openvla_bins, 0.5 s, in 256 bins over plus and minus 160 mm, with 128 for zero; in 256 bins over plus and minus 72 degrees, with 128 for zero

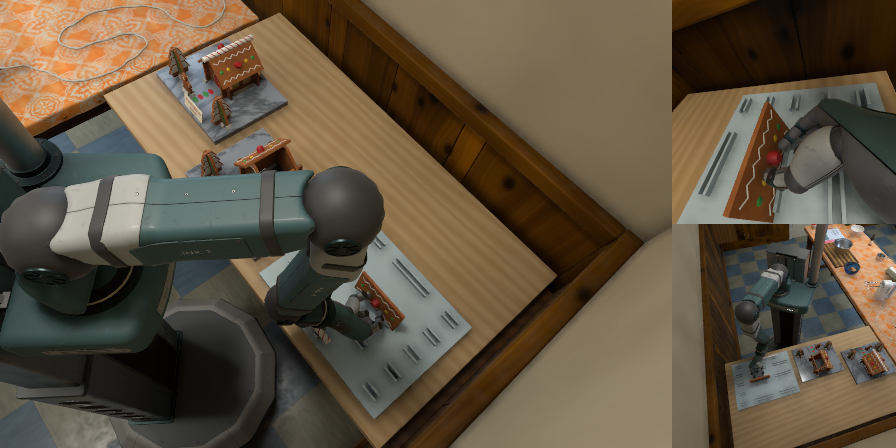R 80 176 978, 49 -27 83, 53 85 -4, 17, tips 15 24 124, 15 70 126, 6 43 74. Base. Camera 998, 8 -45 -89

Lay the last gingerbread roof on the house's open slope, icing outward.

128 128 128 128 128 128 17 128 134 128 128 119 128 128 128 128 128 128 128
